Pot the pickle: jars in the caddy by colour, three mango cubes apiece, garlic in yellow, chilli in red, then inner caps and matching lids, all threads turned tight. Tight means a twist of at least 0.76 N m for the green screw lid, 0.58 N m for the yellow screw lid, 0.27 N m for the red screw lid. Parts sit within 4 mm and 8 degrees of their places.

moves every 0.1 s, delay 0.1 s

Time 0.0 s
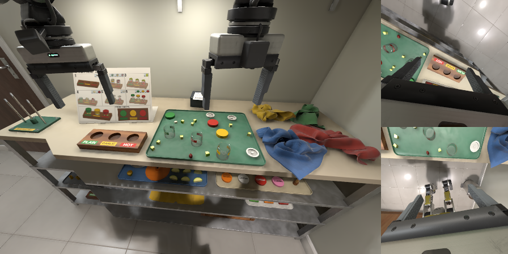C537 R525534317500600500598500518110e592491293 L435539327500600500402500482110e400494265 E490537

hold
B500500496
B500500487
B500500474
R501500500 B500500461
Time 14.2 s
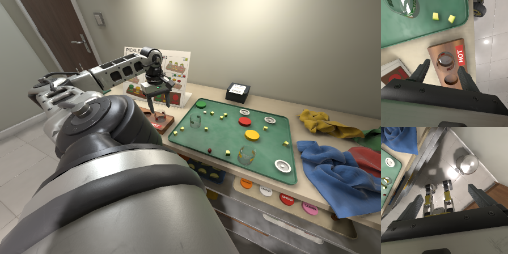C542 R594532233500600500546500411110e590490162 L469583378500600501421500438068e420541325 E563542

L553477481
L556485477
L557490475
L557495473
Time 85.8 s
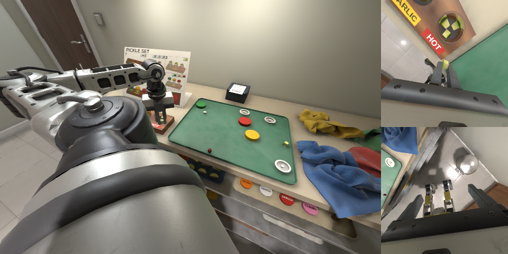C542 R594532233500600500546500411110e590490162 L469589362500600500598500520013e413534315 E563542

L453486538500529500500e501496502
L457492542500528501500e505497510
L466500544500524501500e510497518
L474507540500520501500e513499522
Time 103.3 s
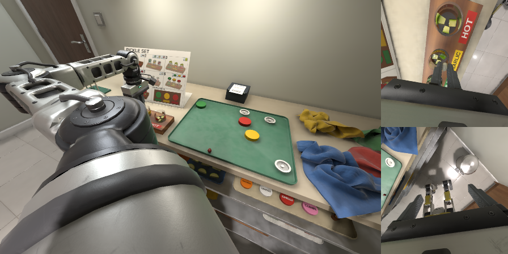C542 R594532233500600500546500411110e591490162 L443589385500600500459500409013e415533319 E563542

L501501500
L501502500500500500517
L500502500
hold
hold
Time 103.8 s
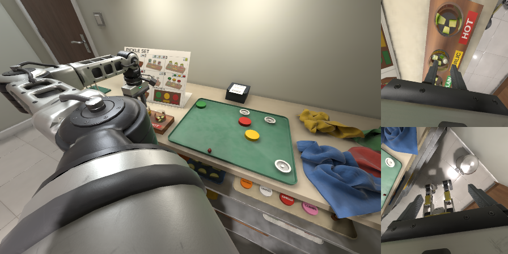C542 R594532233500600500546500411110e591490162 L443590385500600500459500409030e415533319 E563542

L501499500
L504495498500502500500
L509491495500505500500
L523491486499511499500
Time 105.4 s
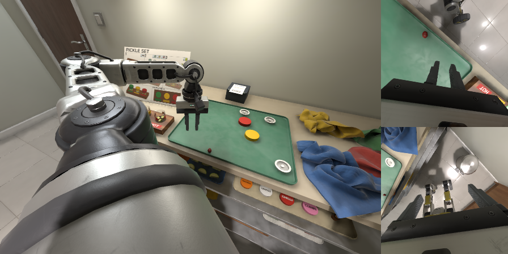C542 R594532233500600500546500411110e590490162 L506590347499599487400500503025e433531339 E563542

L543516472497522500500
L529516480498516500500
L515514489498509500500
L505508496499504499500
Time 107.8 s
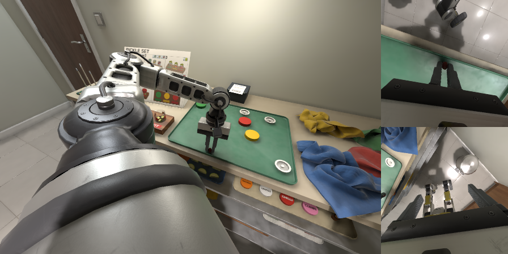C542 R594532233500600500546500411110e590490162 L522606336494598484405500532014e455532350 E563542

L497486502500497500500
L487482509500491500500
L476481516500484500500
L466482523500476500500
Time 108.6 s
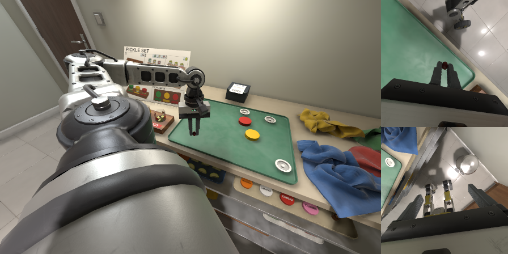C542 R594531233500600500546500411110e590490162 L503593348503598483401500487014e433530338 E563542

L460489528500469501500
L460490528500470501500e479503476
L460491529500470500500e483505479
L458492530500469500500
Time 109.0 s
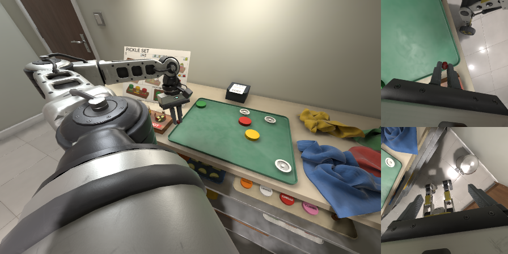C542 R594532233500600500546500411110e590490162 L486588360510598486417500444014e421531327 E563542

L457493530500470501500
L460496528500474501500
L466500524500479500500e494502491
L479506515501487500500
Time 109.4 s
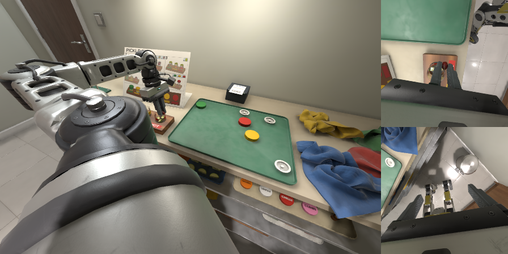C542 R594532233500600500546500411110e590490162 L469586372515598490448500415014e416532321 E563542

L492510506
L499507502500499501500
hold
L500501500
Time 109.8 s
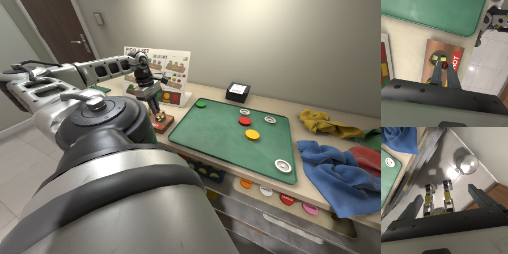C542 R594532233500600500546500411110e590490162 L463588377516598493459500409014e416532320 E563542

hold
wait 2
L500501499
L500502499500500500516
hold
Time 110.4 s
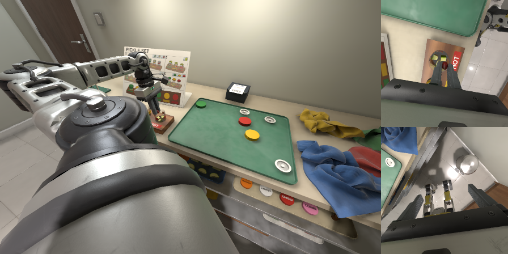C542 R594532233500600500546500411110e590490162 L463589376516598493459500409014e416532320 E563542

hold
hold
L501499501
L504496501500499499500
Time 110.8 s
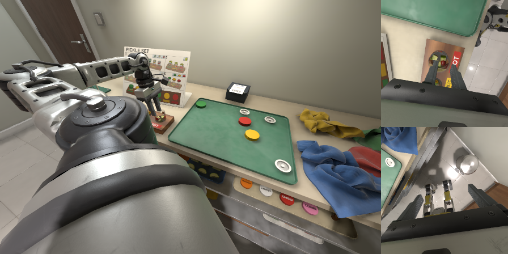C542 R594532233500600500546500411110e590490162 L463589376516598493459500409030e416532320 E563542

L511493500500498499500
L527493500499496498500
L544495501499493497538
L557498502499491496500e518503523
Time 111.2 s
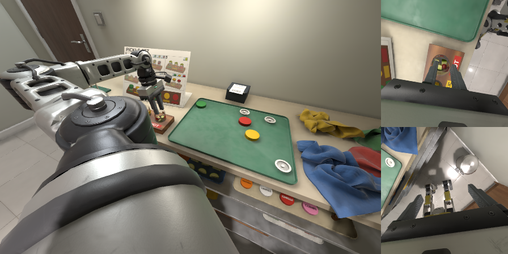C542 R594532233500600500546500411110e590490163 L469587377518598493462500408030e417532322 E563542

L562500501498490495500e522503526
L564501502498489494500e525500527
L564502502499489494500e527498526
L563503502499488494500e529498525
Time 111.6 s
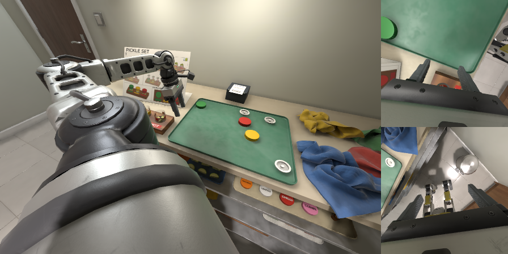C542 R594532233500600500546500411110e590490162 L494587377525597493476500403068e427532333 E563542

L563503502499488494500e532497524
L564504502500487493500e534497523
L564504503500487493500
L563504503500487493500
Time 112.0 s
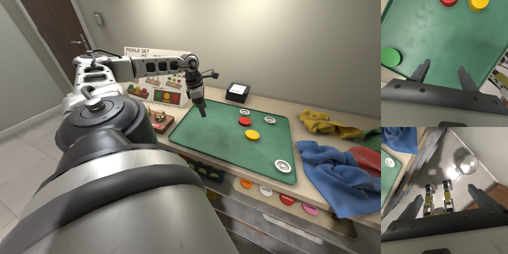C542 R594532233500600500546500411110e590490162 L521588378534594498493500400068e440531344 E563542

L563504503501487493500
L563504504501487493500
L564504504501488493500
L563505504502488494500e550499510
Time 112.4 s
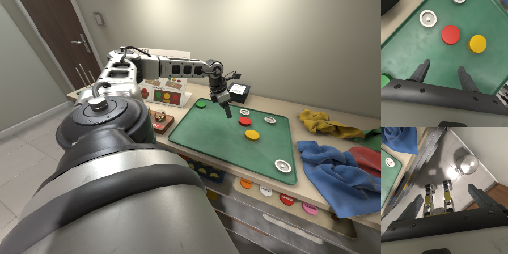C542 R594532233500600500546500411110e590490162 L549590379543590505512500401068e458531351 E563542

L563506504502488494500e551500506
L563506505502488494500e554501502
L562507505503489494500
L560506505503490495500
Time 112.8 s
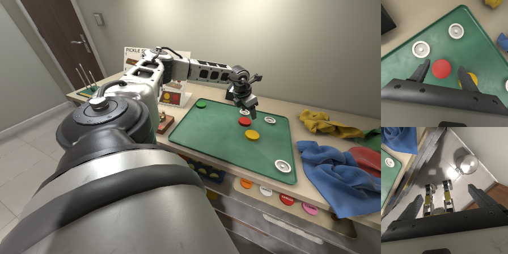C542 R594532233500600500546500411110e590490162 L576593381549586514529499404068e481531354 E563542

L554508504502491496500
L540508504502493496500
L524507504502495497500
L510503504
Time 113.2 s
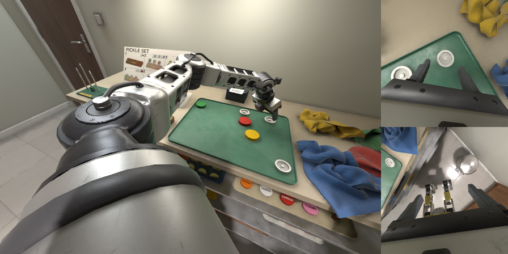C542 R594532233500600500546500411110e590490162 L598596382552583523541499409068e502534350 E563542

hold
L500500501
hold
hold
hold
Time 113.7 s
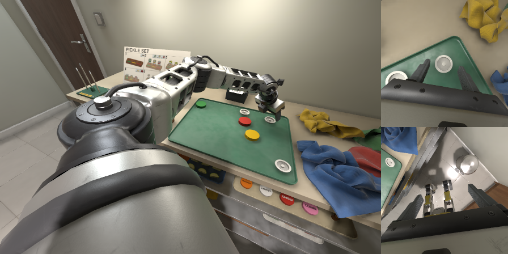C542 R594532233500600500546500411110e590490162 L601597383552582525543500410068e505535349 E563542

L501504501
L504509502
L506514502
L506516503
L506514502
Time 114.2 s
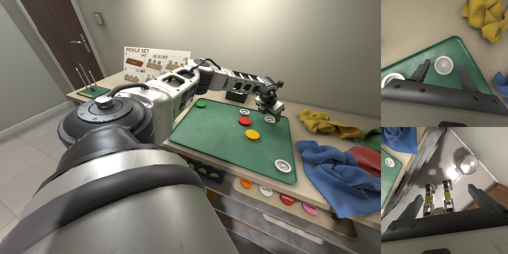C542 R594532233500600500546500411110e590490162 L602600384552582525543500410068e507537348 E563542

L505510502
L503505501
hold
hold
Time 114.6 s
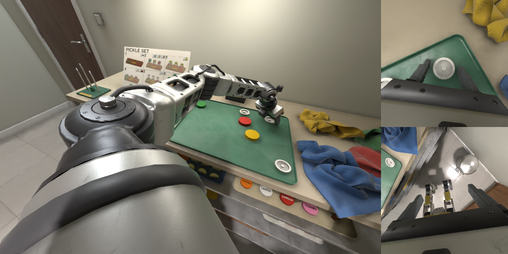C542 R594532233500600500546500411110e590490162 L604604384552582525543500410068e511540346 E563542

L500500500500500500478
hold
hold
hold
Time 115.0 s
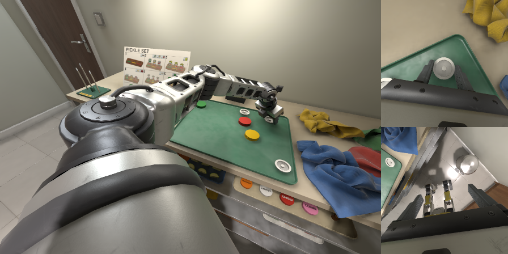C542 R594532233500600500546500411110e590490162 L604604384552582525543500410050e511540346 E563542

hold
L500500500500500500495
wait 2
L499493500
L496487500
L482484502
L466486503
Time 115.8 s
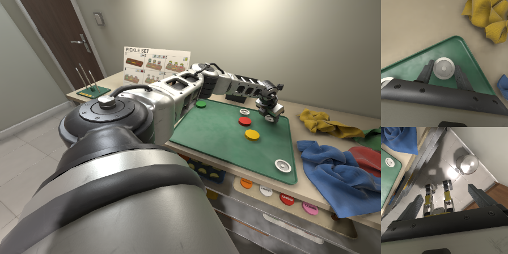C542 R594532233500600500546500411110e590490162 L604602384552582525543500410050e509538347 E563542

L450487505
L440487505e438486514
L434488505e436488509
L433489505
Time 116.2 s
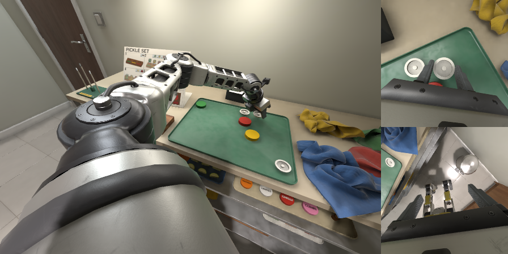C542 R594532233500600500546500411110e590490162 L584596386552581525543500410050e488533354 E563542

L434491505
L434490505
L434491506
L433491506
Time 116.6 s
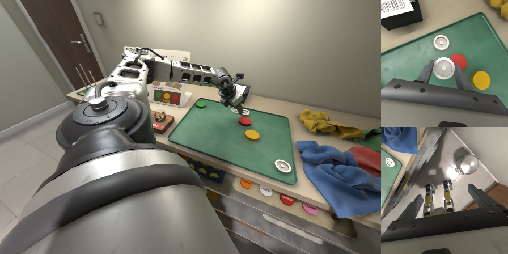C542 R594532233500600500546500411110e590490162 L556592388552581525543500410050e461531352 E563542

L433492506
L434492506
L434493505e455504468
L433492505e458506466
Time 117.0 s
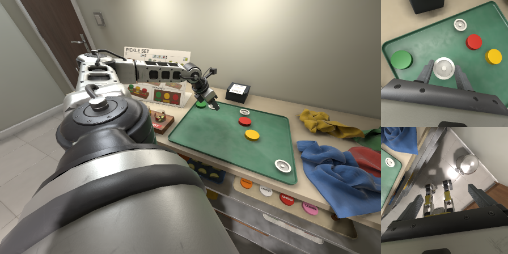C542 R594532233500600500546500411110e590490162 L528588390552582525543500410050e437531342 E563542

L434493506e464507466
L434493506e468506465
L434494506e475506469
L434494506500500501500e478506469
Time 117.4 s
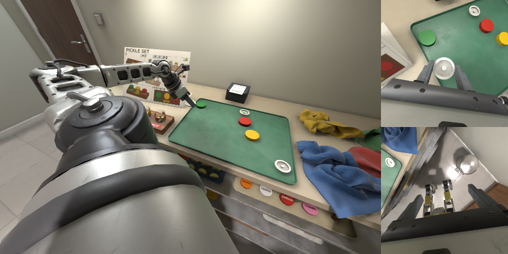C542 R594532233500600500546500411110e590490162 L499585392552582525543500410050e421534327 E563542

L434494506e483506473
L434495506e487506477
L434496506e490505480
L434497505e493504485
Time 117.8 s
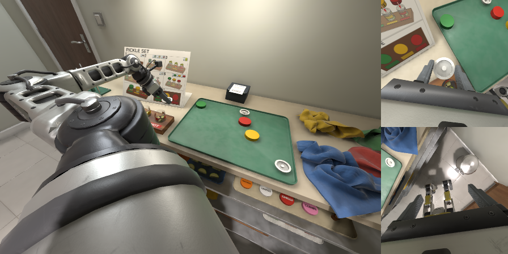C542 R594532233500600500546500411110e590490162 L471582395552582525543500410050e413536315 E563542

L434497505e496502491
L434499506e500504498
L438502506
L445506505
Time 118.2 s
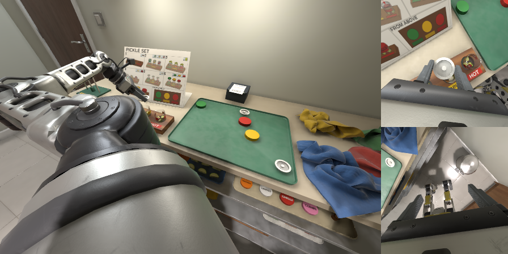C542 R594532233500600500546500411110e590490162 L442581397552582525543500410050e412538311 E563542

L463509503
L481511502
L494508502
hold
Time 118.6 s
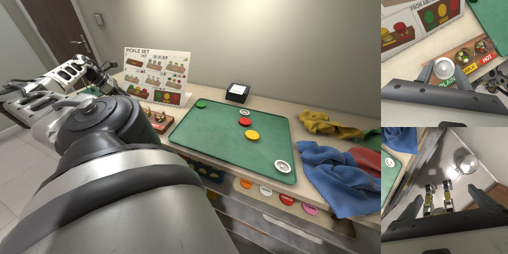C542 R594532233500600500546500411110e590490162 L425585398552582525543500410050e413539314 E563542

hold
L500500500
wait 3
L501504500
L501508500
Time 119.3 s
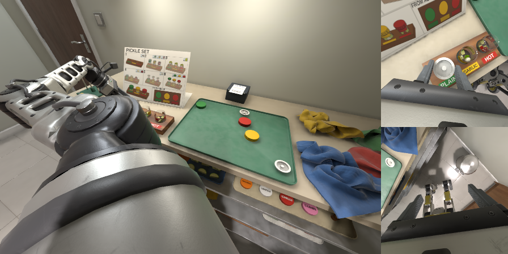C542 R594532233500600500546500411110e590490162 L425586398552582525543500410050e413539315 E563542

L500509500
L499507500
hold
L500501500500500500516
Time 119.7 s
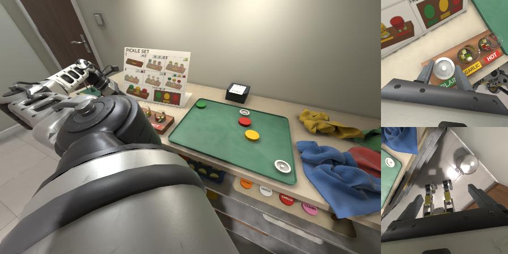C542 R594532233500600500546500411110e590490162 L425589398552582525543500410050e414541315 E563542

hold
hold
hold
hold
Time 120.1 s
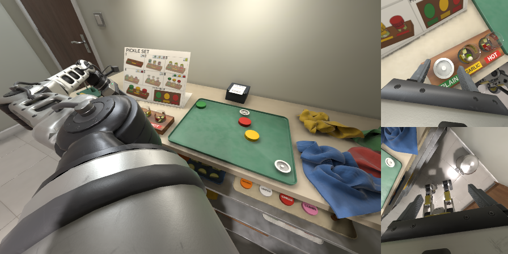C542 R594532233500600500546500411110e590490162 L425589398552582525543500410066e414541315 E563542

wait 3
L504494500
L510489500500499500500
L527487500500499501500
L544490500499499501503
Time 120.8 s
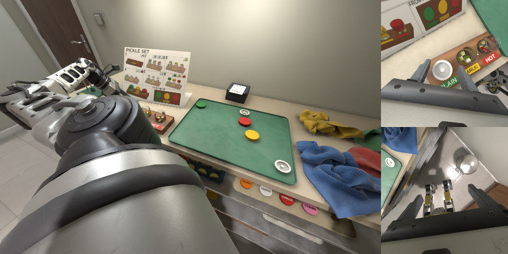C542 R594532233500600500546500411110e590490162 L427587398552582525543500410066e413540314 E563542

L556494500499498501500e498497497
L561497500499498502500e501497503
L563499500499498502500e504496508
L563501500499498501500
